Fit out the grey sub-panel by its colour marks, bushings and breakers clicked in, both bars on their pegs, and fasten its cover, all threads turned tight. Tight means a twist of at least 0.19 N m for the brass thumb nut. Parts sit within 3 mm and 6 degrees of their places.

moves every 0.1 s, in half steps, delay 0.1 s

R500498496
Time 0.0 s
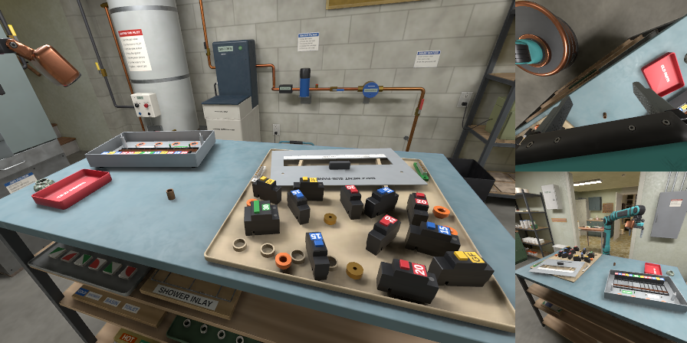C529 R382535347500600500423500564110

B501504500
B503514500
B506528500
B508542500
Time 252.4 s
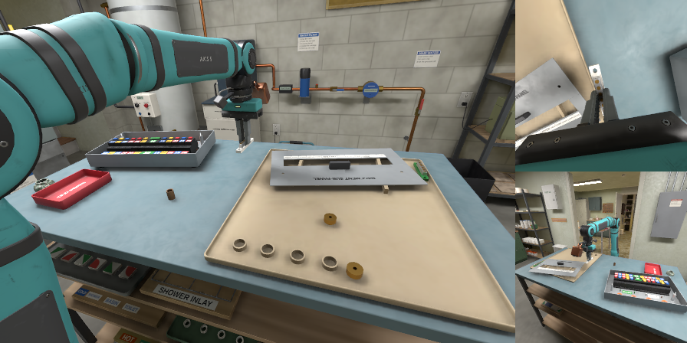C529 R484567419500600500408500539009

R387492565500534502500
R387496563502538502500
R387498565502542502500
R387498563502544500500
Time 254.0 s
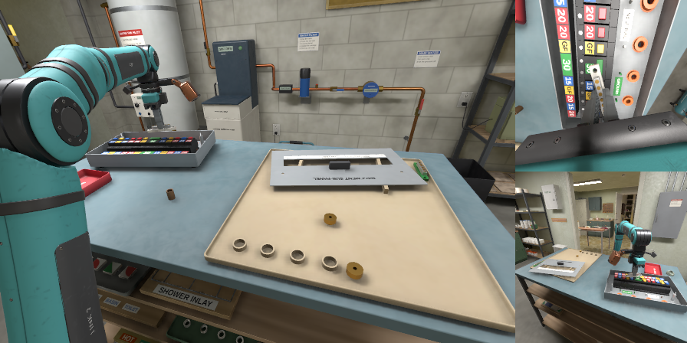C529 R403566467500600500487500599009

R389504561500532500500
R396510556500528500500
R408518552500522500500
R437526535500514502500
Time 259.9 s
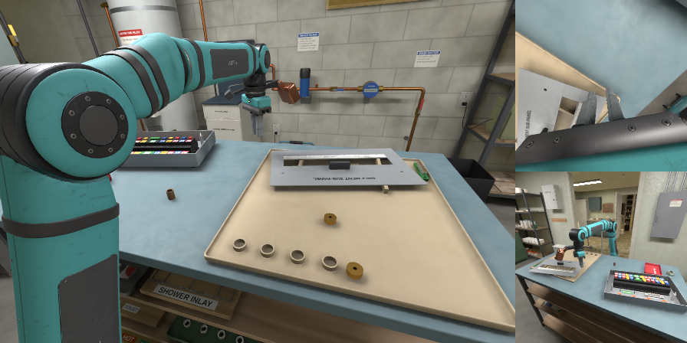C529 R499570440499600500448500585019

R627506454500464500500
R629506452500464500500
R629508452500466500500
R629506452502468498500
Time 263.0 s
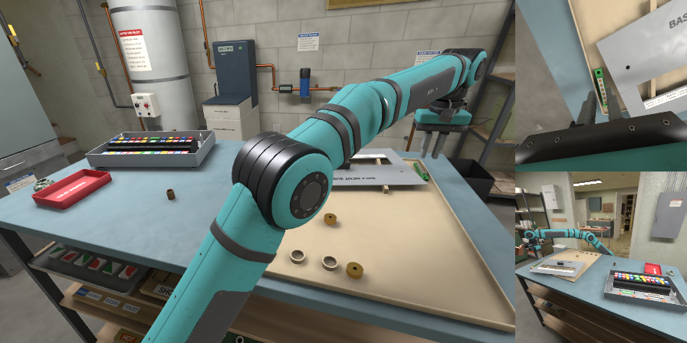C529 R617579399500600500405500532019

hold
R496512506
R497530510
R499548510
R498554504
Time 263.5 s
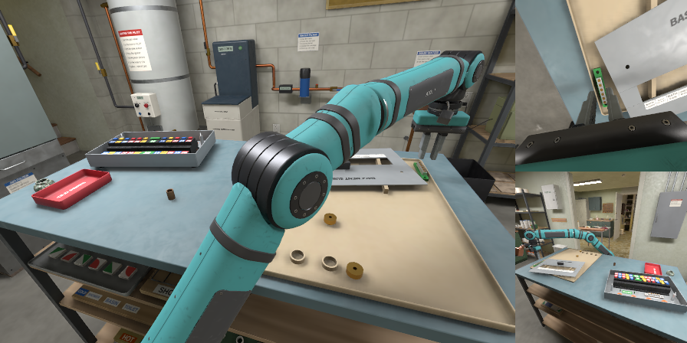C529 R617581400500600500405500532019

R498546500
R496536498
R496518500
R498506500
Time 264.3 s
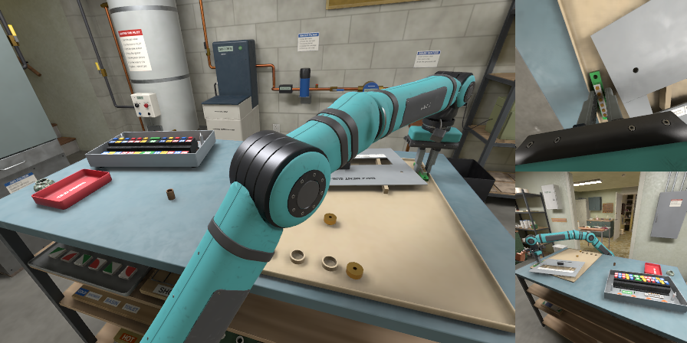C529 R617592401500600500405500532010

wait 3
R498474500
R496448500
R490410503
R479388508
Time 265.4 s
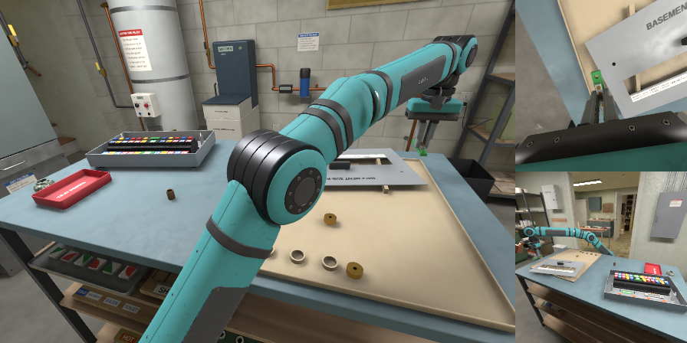C529 R610570403500600500406500533009

R371486548500510500500
R369494549502514500500
R369496549500516500500
R369496547500518500500
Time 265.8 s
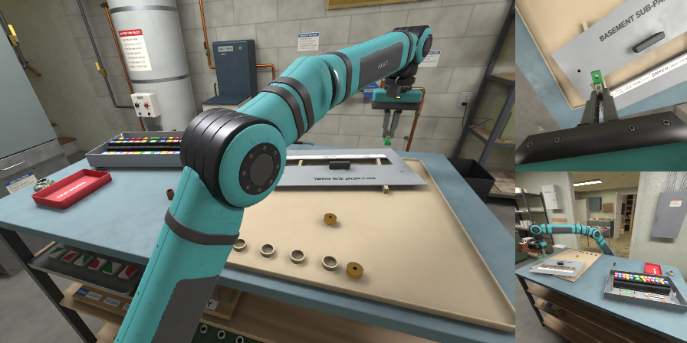C529 R588566412500600499408500539009

R369496549500520500500
R369496549502522500500
R369496549502524500500
R371498546502526502500
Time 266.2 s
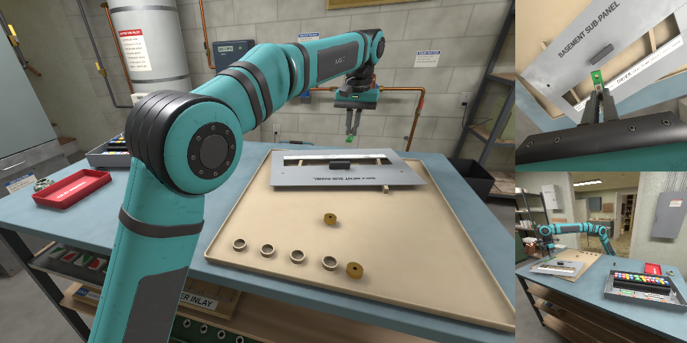C529 R565566420500600499413501550009

R371498546500528502500
R371498546500532502500
R369496549500534500500
R371496548500536500500
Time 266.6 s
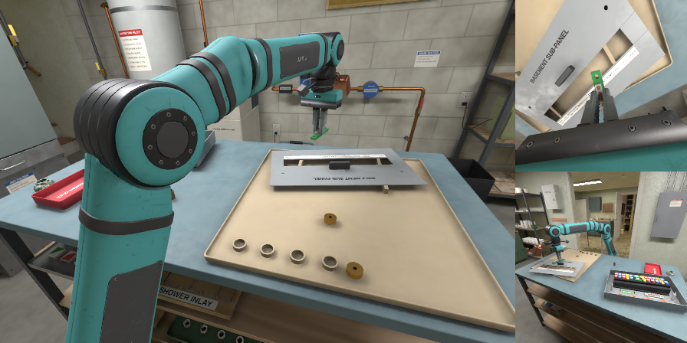C529 R542566429500600500423500564009

R371496546500538500500
R371498546500540500500
R371496546502540500500
R371496546502542500500
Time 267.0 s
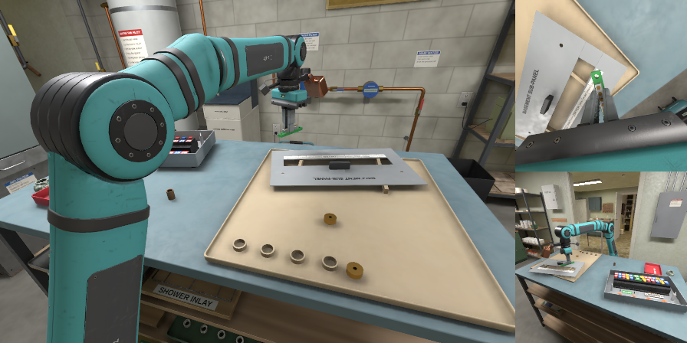C529 R519566437500600499441501580009

R373496546500540502500
R373498546500540502500
R373498546500536502500
R371496544500536500500
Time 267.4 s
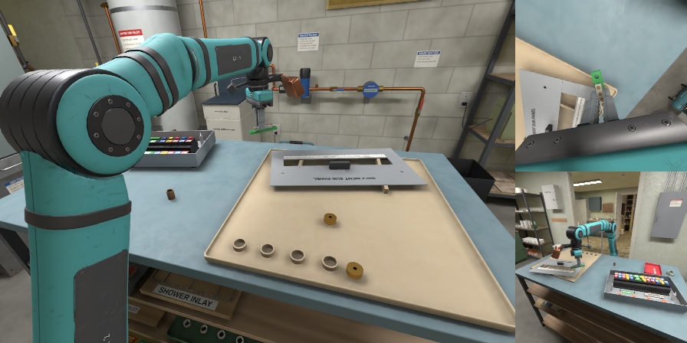C529 R496566446500600500463500593009

R371496544500532500500
R373496546500530502500
R373498546500528502500
R373496546500526502500
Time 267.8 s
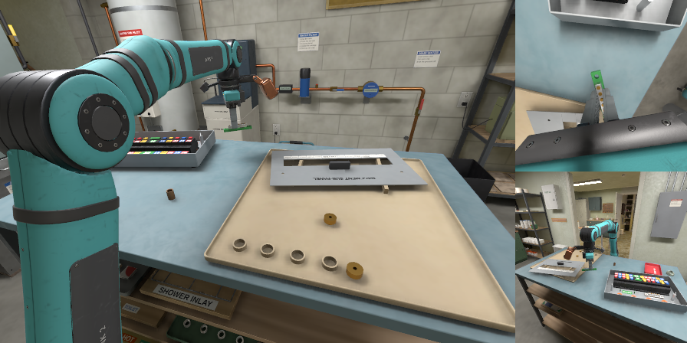C529 R473566455501600500483501599009

R373496546500524500500
R373496546502522500500
R373496546502518502500
R373498544500516502500
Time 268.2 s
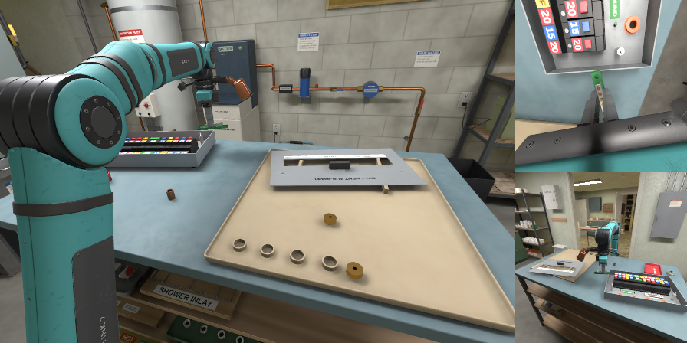C529 R450566463501600499499501600009

R373500544500514502500
R373504544500512500500
R381510542500510502500
R395518539500508502500
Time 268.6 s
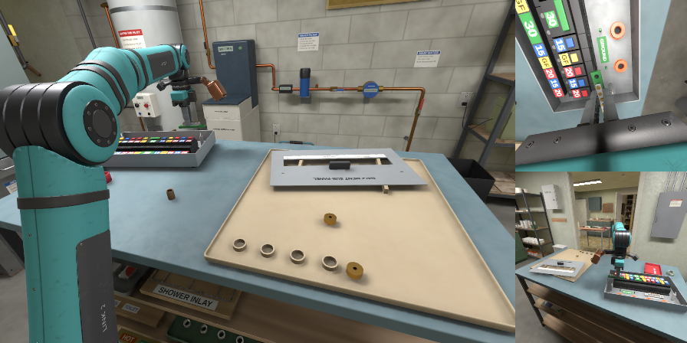C529 R427567472500600500508500600009

R426524526
R453526516
R480516504502502500500
hold
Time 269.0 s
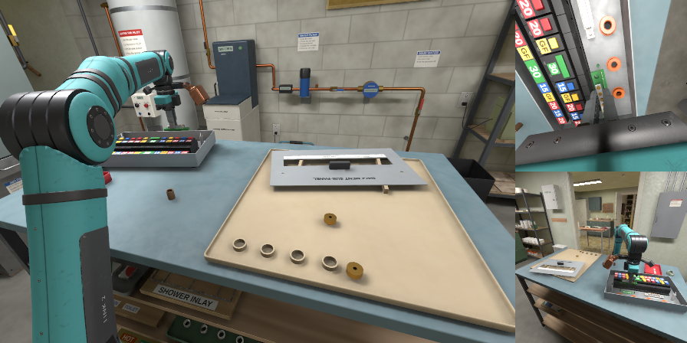C529 R412571477500600499512501599009

hold
R502496498500500500500
hold
R502500498
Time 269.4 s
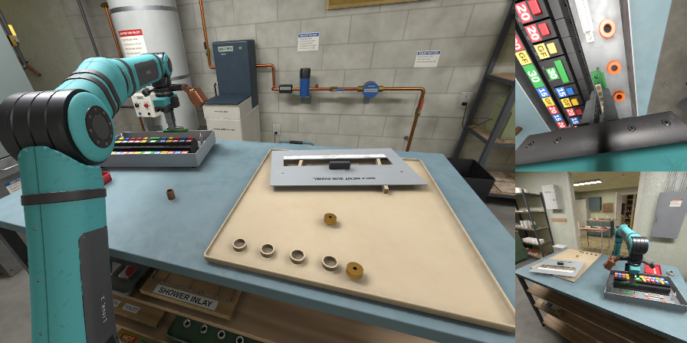C529 R411572478500600500512500599009

R502510496
R504524494
R504548494
R504564496
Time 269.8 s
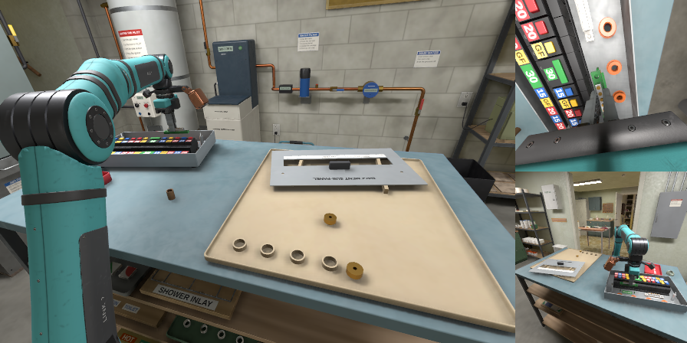C529 R411574478500600500512500599009

R502562498
R500546498
R500532496
R500528496
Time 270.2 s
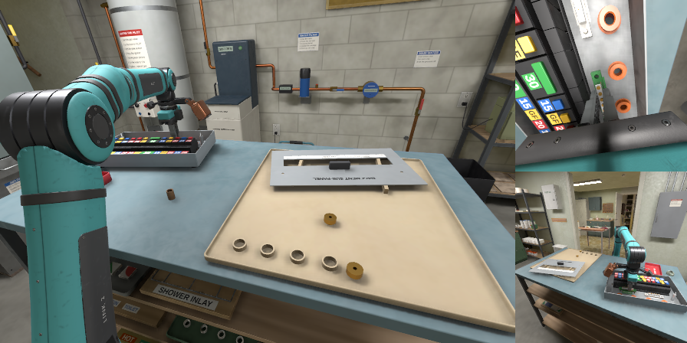C529 R412585477500600500512500599009

R500528498
R500526498
R502520498
hold
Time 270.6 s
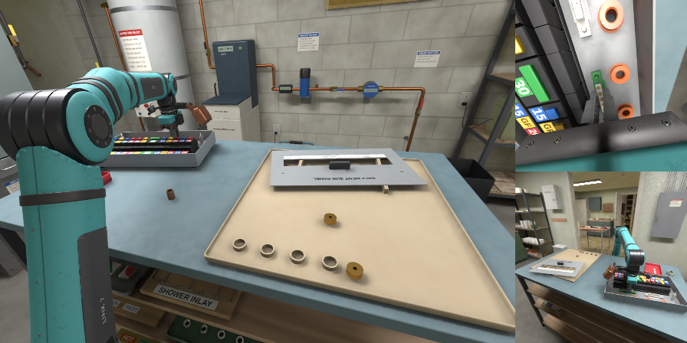C529 R412589477500600500512500599009

hold
R502506498
R500498498500500500510
hold
R500494496
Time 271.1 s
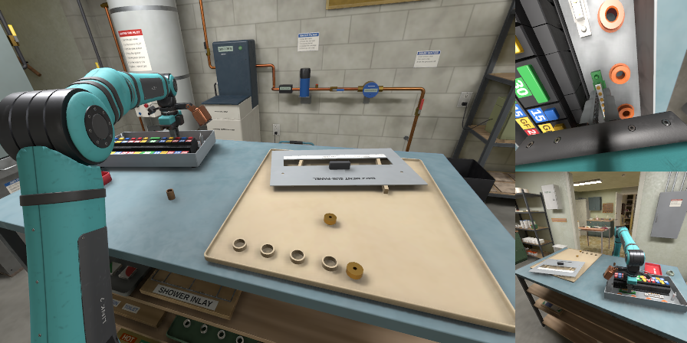C529 R412589477500600500512500599019

hold
R502490496
R502472498
R502448498
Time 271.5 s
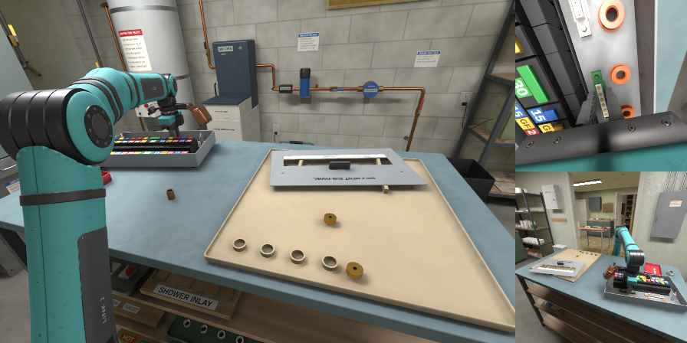C529 R412589477500600500513500599019

R500422498
R506410494
R531416482
R564432467500500500512
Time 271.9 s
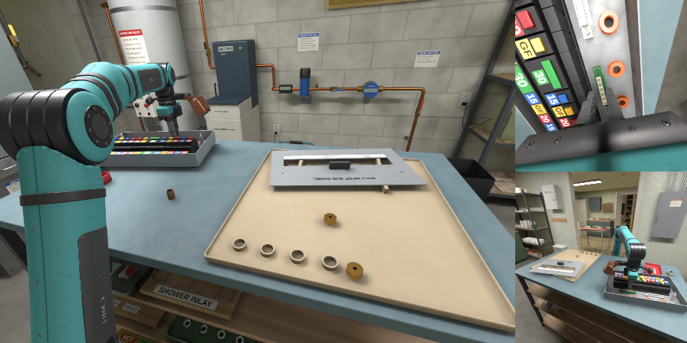C529 R412578477500600500513500599019

R593456452
R610476445
R616490443
R618494440
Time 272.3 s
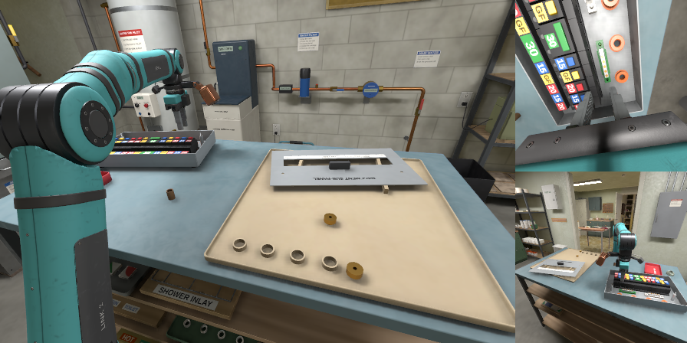C529 R426569471499600500512500599031

R618496440
R618496440500498498500
R618498440
R618498440
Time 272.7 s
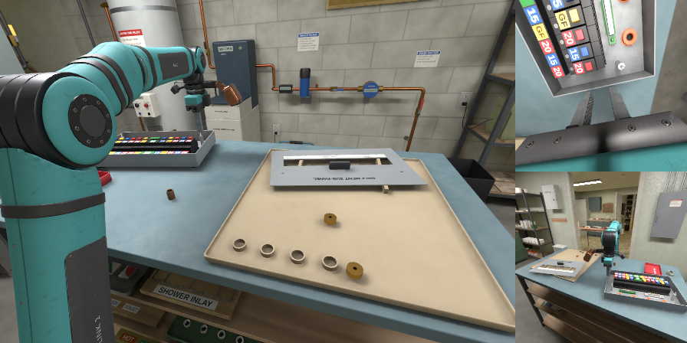C529 R447569461499600500512500599031

R618500440
R620500440
R618502440
R618504440500498500500
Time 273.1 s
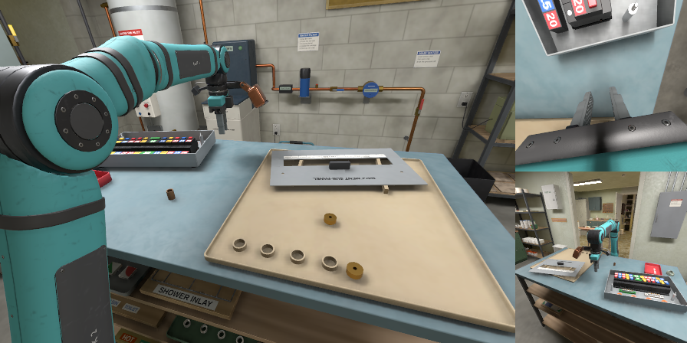C529 R468569451500600500512500599031

R618504440
R618504440500498498500
R618508442
R618508442
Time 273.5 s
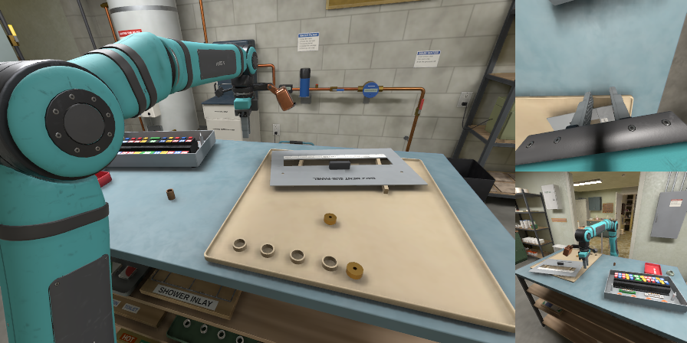C529 R489570441499600500511500599031

R618510442
R618510440500498500500
R616512441
R616512441
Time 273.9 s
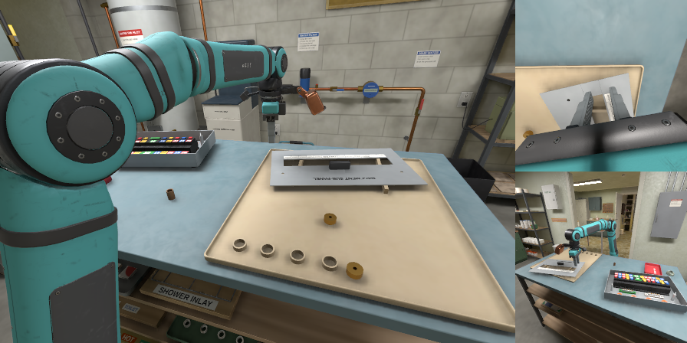C529 R511573431499600500510500599031

R616514441
R618514442
R618514442
R616512443
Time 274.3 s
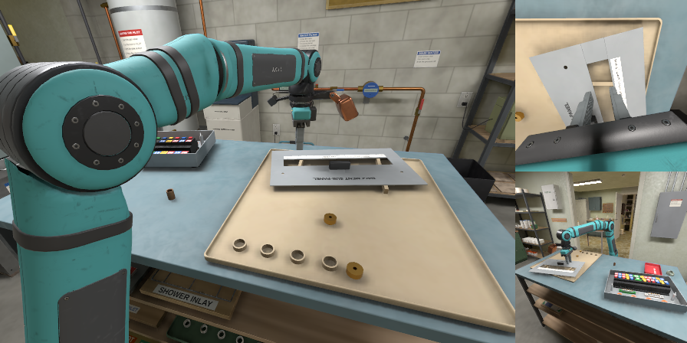C529 R532576421499600500509500600031

R608512445
R596512450
R573508462
R548504474
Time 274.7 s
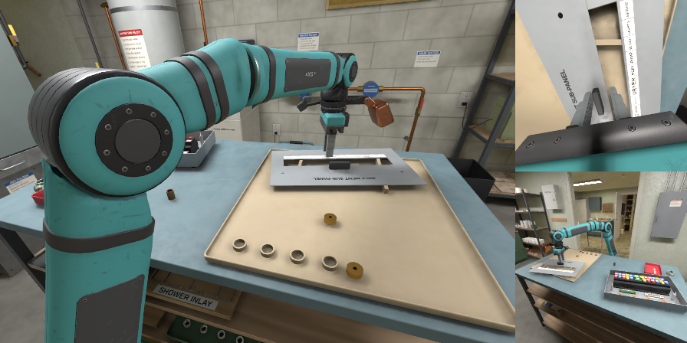C529 R552578411499600500509500600031

R525500486
hold
hold
hold
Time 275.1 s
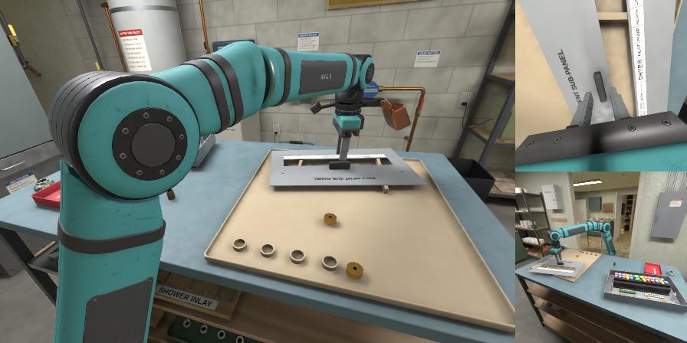C529 R558579408499600500509500600031

hold
hold
R498498498
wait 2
R498510496
R498524496
R498538496
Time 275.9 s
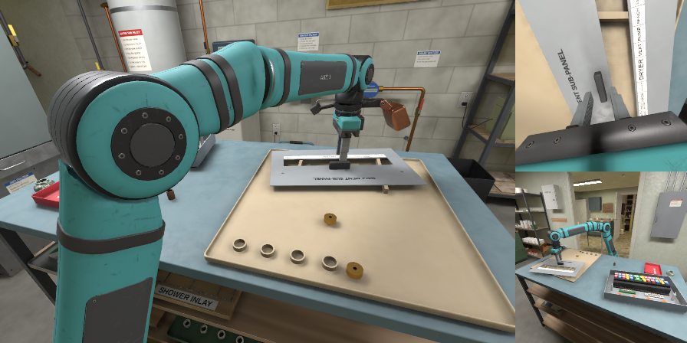C529 R558580408500600500509500600031

R498540498
R498536498
R498528498
hold
